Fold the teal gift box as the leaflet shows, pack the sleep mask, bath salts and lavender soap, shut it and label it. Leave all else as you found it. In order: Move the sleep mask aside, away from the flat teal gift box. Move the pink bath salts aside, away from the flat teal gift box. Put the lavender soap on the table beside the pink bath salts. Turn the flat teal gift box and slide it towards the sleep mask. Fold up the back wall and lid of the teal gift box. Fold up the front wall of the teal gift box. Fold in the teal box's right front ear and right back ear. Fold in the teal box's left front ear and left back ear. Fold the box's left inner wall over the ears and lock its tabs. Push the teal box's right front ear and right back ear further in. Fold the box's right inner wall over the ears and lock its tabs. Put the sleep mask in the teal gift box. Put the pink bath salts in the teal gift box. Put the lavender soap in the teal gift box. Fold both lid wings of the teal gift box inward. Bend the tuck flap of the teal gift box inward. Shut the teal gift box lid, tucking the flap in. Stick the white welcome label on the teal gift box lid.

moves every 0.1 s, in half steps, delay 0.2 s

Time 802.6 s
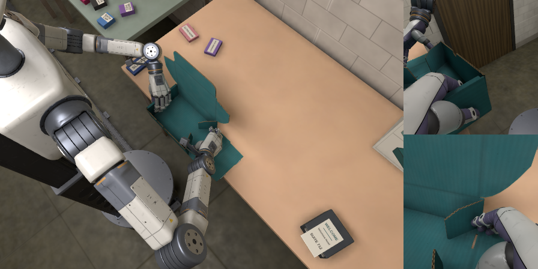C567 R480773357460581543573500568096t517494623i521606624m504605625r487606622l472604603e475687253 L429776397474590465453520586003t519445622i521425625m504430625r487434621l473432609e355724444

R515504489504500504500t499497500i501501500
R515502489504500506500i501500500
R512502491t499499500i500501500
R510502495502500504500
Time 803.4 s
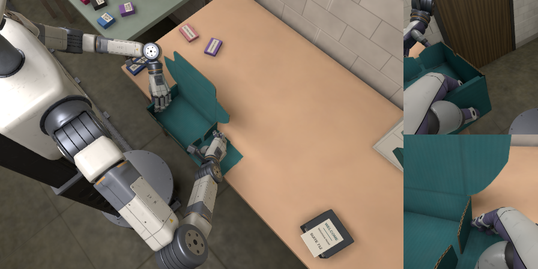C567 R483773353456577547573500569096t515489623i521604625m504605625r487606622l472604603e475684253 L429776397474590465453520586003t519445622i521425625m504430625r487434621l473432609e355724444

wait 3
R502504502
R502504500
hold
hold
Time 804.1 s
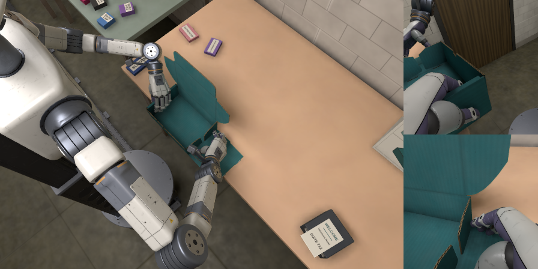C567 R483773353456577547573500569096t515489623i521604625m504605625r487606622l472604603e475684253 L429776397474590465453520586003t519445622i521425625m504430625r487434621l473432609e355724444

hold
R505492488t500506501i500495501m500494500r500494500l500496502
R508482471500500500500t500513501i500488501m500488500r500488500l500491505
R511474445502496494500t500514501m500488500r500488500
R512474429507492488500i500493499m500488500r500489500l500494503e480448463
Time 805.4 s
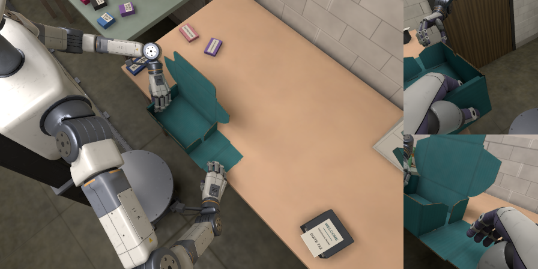C567 R484772319482579559534449579057t515510625i521582626m504582626r488583622l473585609e461678240 L429776397474590465453520586003t519445622i521425625m504430625r487434621l473432609e355724444

R492534424527468446500
R495538444522478459500m500501500
R498554470514492473500i500501500
R502574492511502483500
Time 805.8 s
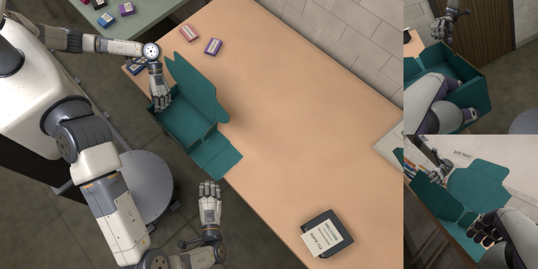C567 R483777303497570571492429570054t515512624i521581626m504581626r488583622l473584609e453690241 L429776397474590465453520586003t519445622i521425625m504430625r487434621l473432609e355724444

R504586508508510492500
R505588514508514494500
R511572521504514498500
R522550527502510498500
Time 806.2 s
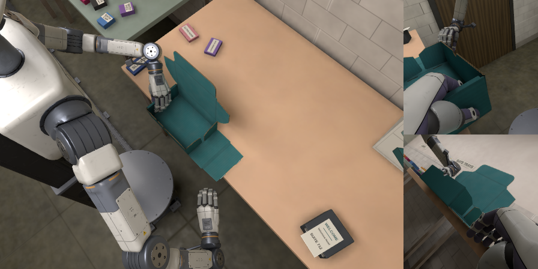C567 R483791301506564577485424564055t515512624i521582626m504582626r488583622l473584609e449707251 L429776397474590465453520586003t519445622i521425625m504430625r487434621l473432609e355724444

R538524534
R549508541
R544492537
R534480528
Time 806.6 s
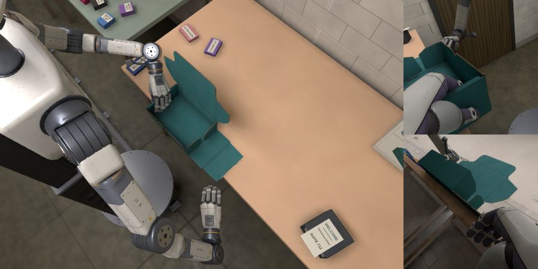C567 R487799307512562578487423563055t515512624i521582626m504582626r488583622l473584609e450719264 L429776397474590465453520586003t519445622i521425625m504430625r487434621l473432609e355724444

R519464515500496500500
R509446510500492500500
R505430512500486502500
R503420516500480504500
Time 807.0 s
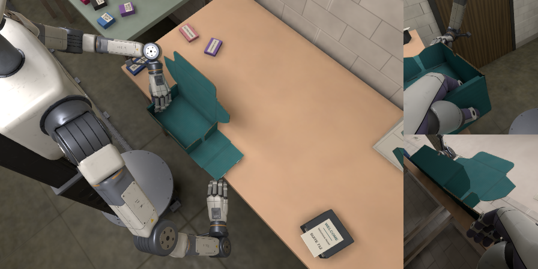C567 R492794311510562578486423563055t515512624i521582626m504582626r488583622l473584609e452716263 L429776397474590465452520586003t519445622i521425625m504429625r487434621l473432609e355724444

R500420528498470506500
R496422538496462506500
R491430553497456510500m499501500
R488438561495452512500
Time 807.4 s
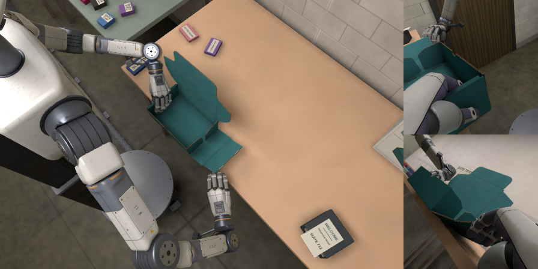C567 R491776316493563577476424560055t515512624i521582626m505581626r488583622l473584609e458701251 L430776397474590465452520586003t519445622i521424625m504429625r487434621l473432609e355724444

R482448567493450514500
R474458570493450514500
R470470568493454512500m500501499
R470480566494462508500
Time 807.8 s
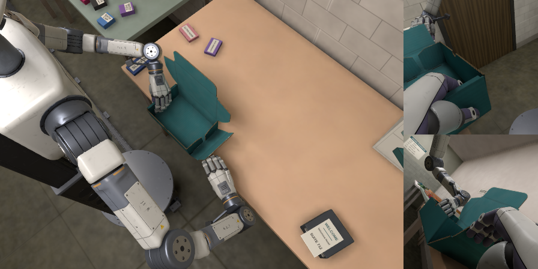C567 R486765328464564567464423553055t515512624i521582626m504581625r488583622l473584609e468697255 L429776397474590465452520586003t519445622i521424625m504429625r487434621l473432609e355724444

R475488554496474504500
R482494537498484502500m500502500
R493500520m500501501
R499502510m500500501
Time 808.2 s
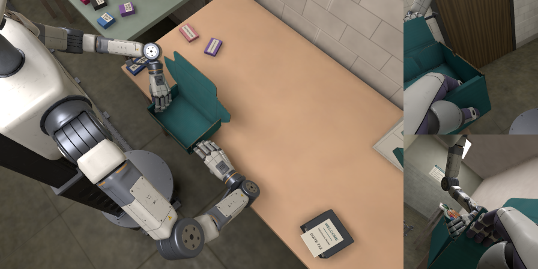C567 R480762337449564557457423548055t515512624i521582626m504582624r488583622l473584609e472699260 L429776397474590465452520586003t519445622i521424625m504429625r487434621l473432609e355724444

hold
hold
hold
R500500508
R497498516500498500500
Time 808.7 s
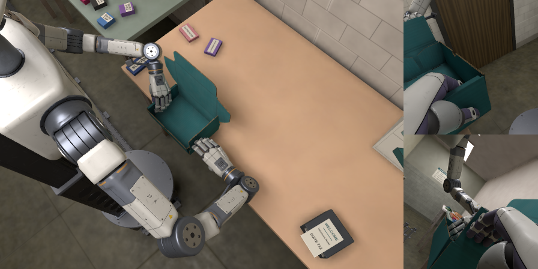C567 R479762338448564556456423547055t515512624i521581625m504582625r488583622l473584609e472700261 L429776397474590465452520586003t519445622i521424625m504429625r487434621l473432609e355724444

R490492531498498498500
R484490541496498496500
R481490549487498489500
R479496551477500479500
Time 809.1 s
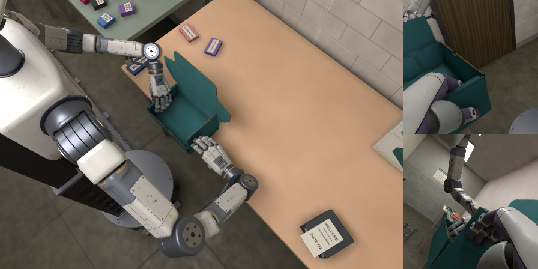C567 R477761342448565555455424547055t515512624i521581625m504582625r488583622l473584609e473700261 L429776397474590465452520586003t519445622i521424625m504429625r487434621l473432609e355724444

R481504551466500468500i500504500
R483514547458500460500
R490524537453500459500i500501500
R496532526455500459500i500499500
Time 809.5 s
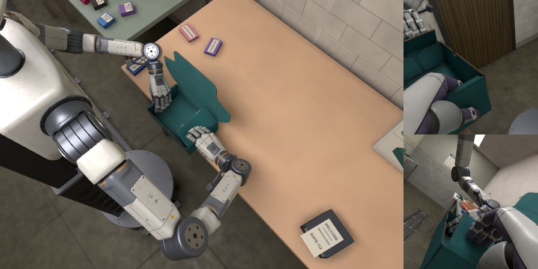C567 R473761350459581542443441558054t515512624i521582625m504581625r488583622l473584609e477693260 L429776397474590465452520586003t519445622i521424625m504429625r487434621l473432609e355724444

R505536514464500464500
R510538505470498470500
R514538499477494477500
R512536497483492483500
